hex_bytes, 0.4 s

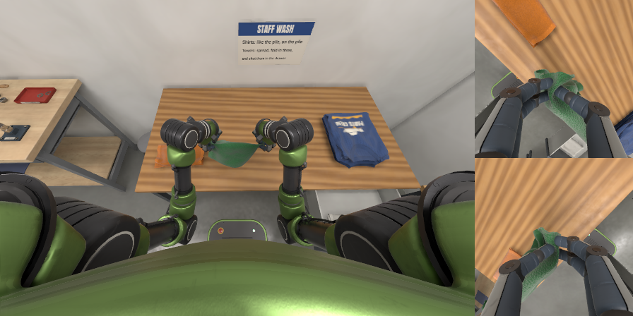R 101 552 346, 0 97 23, 68 17 -71, 0, tips 0 -8 142, 12 9 145, -12 8 145. L -101 552 346, 0 97 24, 68 -18 71, 1, tips 0 9 142, 12 -9 144, -12 -10 145. Base. Head 0 63. Camera 1663, 0 89 45, 100 0 0

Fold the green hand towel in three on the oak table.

7F48157F0800800800FFF8008008008008008008008008007EC7F47EF800800800FFF8008008008008008008008008002BF74182D800800
